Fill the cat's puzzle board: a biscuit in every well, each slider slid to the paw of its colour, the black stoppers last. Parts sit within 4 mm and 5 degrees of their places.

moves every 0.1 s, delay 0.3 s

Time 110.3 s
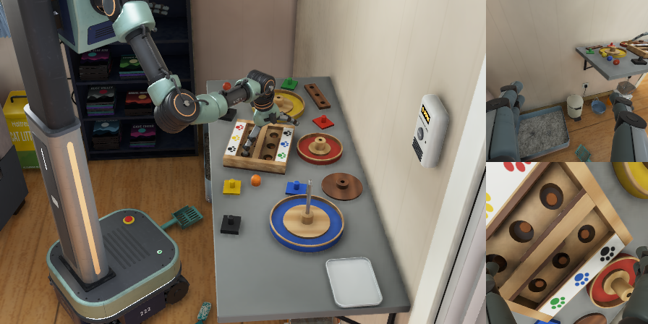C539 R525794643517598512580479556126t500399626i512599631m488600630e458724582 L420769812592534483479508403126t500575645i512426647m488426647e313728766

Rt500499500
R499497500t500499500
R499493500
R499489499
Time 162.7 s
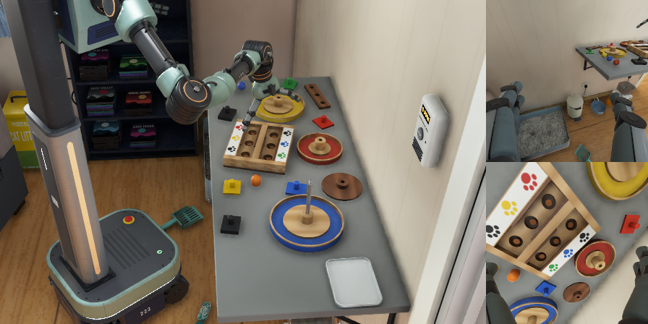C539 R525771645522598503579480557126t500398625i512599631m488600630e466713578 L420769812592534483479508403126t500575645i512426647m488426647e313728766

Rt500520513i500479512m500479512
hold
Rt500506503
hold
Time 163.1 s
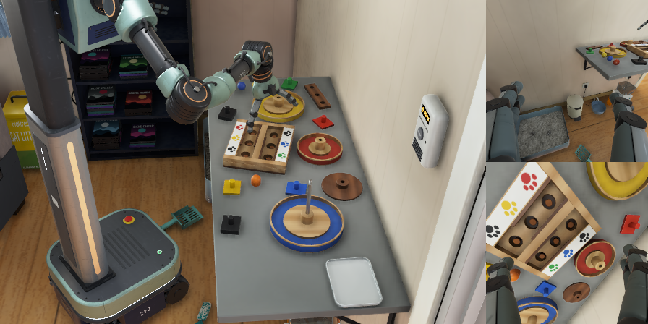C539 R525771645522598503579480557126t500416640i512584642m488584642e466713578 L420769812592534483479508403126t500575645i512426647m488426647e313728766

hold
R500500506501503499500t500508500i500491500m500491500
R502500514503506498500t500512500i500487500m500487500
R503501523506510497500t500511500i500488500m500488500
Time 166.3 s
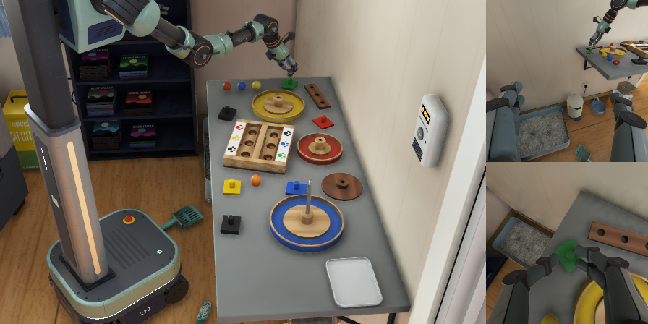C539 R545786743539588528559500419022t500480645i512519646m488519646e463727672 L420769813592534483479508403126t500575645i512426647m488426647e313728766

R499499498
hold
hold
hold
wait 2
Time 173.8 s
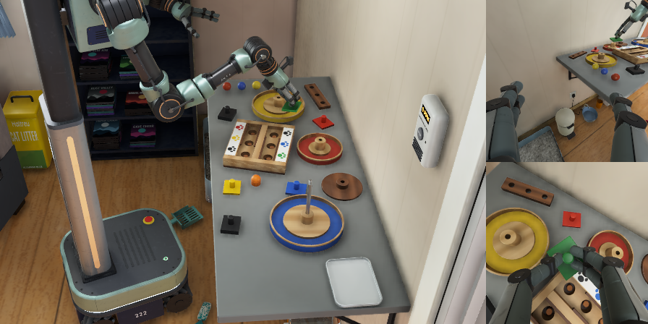C539 R541771669548586518558485420009t500486645i512513646m488513646e444747628 L467769798584534458453508412126t500575645i512426647m488426647e352728783

R472499471496493502500
R473507472496492502500
R478517476496493502500
R487523486
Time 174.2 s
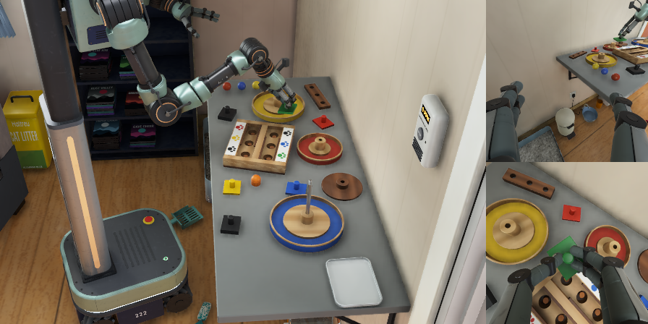C539 R536771664545587518562484423009t500486645i512513646m488513646e442748622 L467769798584534458453508412126t500575645i512426647m488426647e352728783

R494524494499499501500
R498520499
R499514499
R499507499
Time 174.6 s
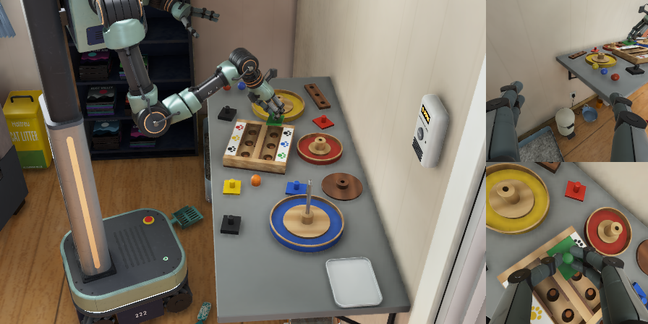C539 R527777655542589518569482430009t500486645i512513646m488513646e435749610 L467769798584534458453508412126t500575645i512426647m488426647e352728783

R500502499
hold
R500499499
hold
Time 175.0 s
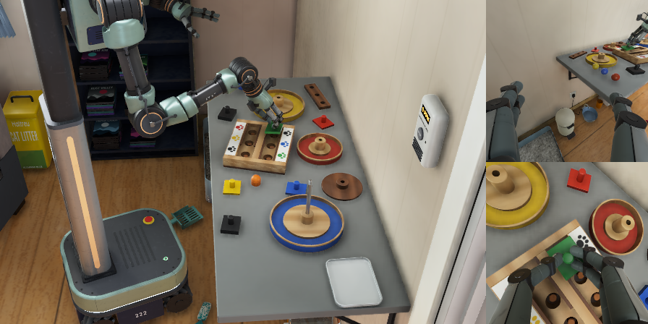C539 R527784655541589517569482430009t500486645i512513646m488513646e433749610 L467769798584534458453508412126t500575645i512426647m488426647e352728783

hold
R500499500501499500500
R501500501502498499500
R501502501
R500504501501499499500
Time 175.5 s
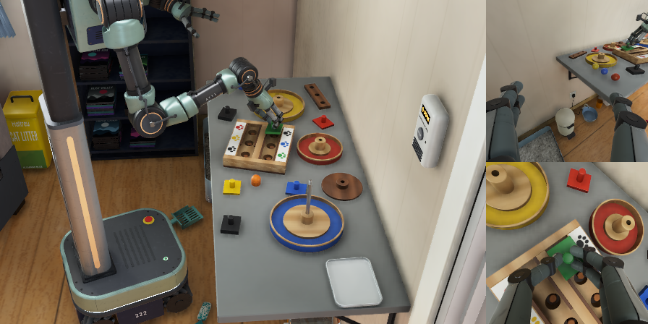C539 R527784655541589518569482430009t500486645i512513646m488513646e433749611 L467769798584534458453508412126t500575645i512426647m488426647e352728783

R498504501
R497503501
R498502500501500500500
R499503499504501502500
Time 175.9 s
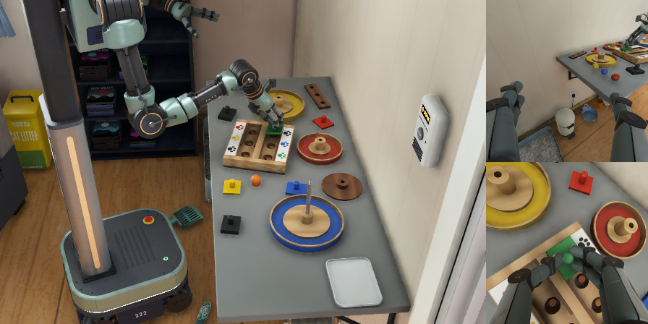C539 R527785656542589520570483431009t500486645i512513646m488513646e433749610 L467769798584534458453508412126t500575645i512426647m488426647e352728783

R501504497506501504500
R501505496506500506500
R502505496506500506500
R501505497505500504500
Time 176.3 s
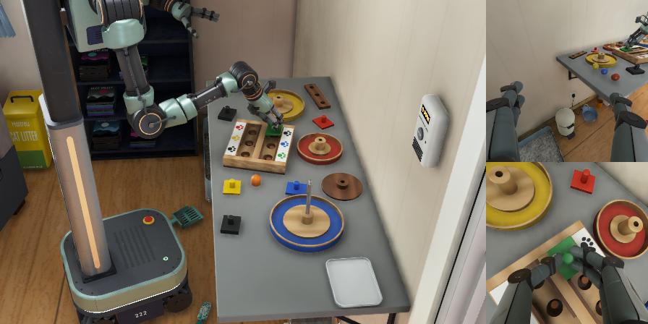C539 R527786656541589523570486430009t500487645i512513646m488513646e432749609 L467769798584534458453508412126t500575645i512426647m488426647e352728783

R501505498504500503500
R500504498
R500502497
R499500496
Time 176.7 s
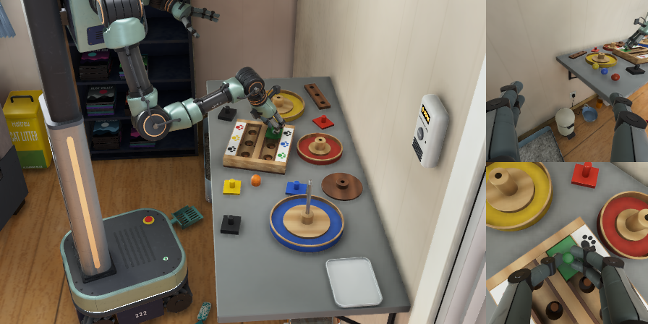C539 R528789655534589529570496429009t500487645i512513646m488513646e436747604 L467769798584534458453508412126t500575645i512426647m488426647e352728783

R499499495
R499499496501500500500
R499499497
hold
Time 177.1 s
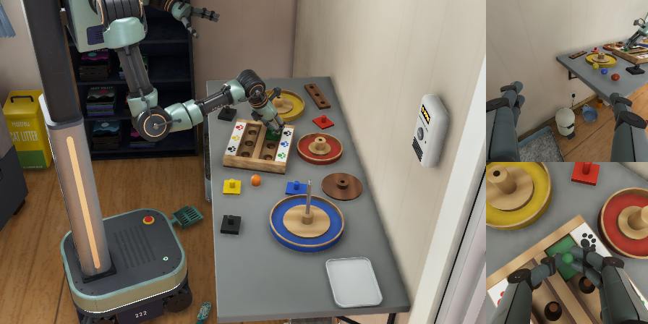C539 R528790654533589530571498429009t500486645i512513646m488513646e437747603 L467769798584534458453508412126t500575645i512426647m488426647e352728783

hold
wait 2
R498500493
R497500486
R495499479
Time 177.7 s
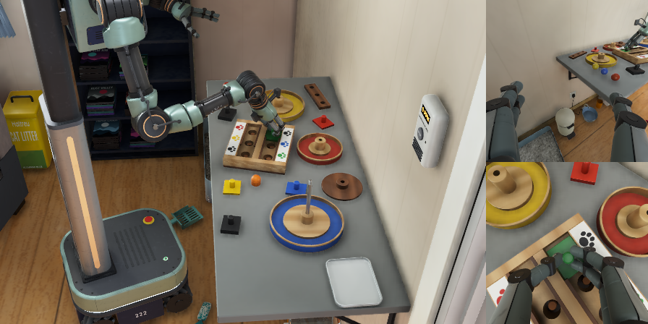C539 R527790654533589531571498429009t500486645i512513646m488513646e437746601 L467769798584534458453508412126t500575645i512426647m488426647e352728783

R494499474
R494499470
R493499468
R493499467
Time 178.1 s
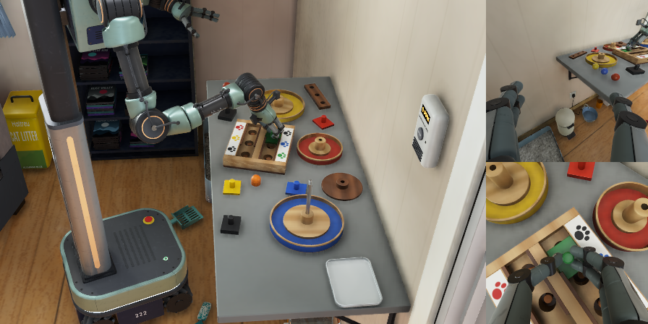C539 R526790649533589531571498429009t500486645i512513646m488513646e436745595 L467769798584534458453508412126t500575645i512426647m488426647e352728783

R493499469
R494499473
R495500477
R496500483
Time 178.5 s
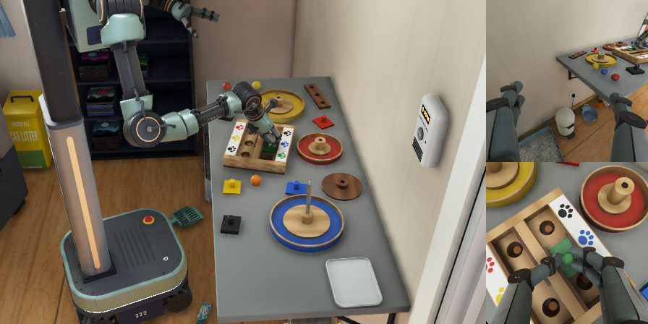C539 R524790636533589531571498429009t500486645i512513646m488513646e435737579 L467769798584534458453508412126t500575645i512426647m488426647e352728783

R497499488
R498499493
hold
hold
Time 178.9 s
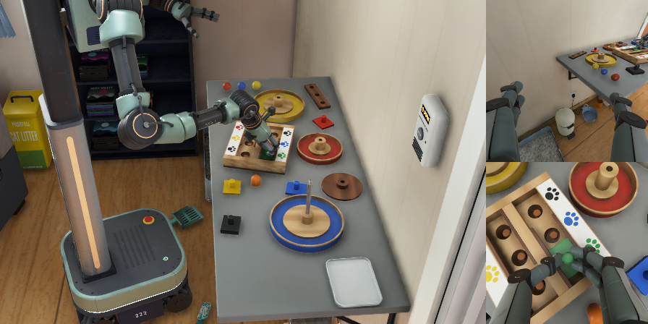C539 R522790627533589531571498429009t500486645i512513646m488513646e435728568 L467769798584534458453508412126t500575645i512426647m488426647e352728783

hold
hold
hold
Rt500506498i500494498m500493497
R499499499t500502499i500498499m500498499
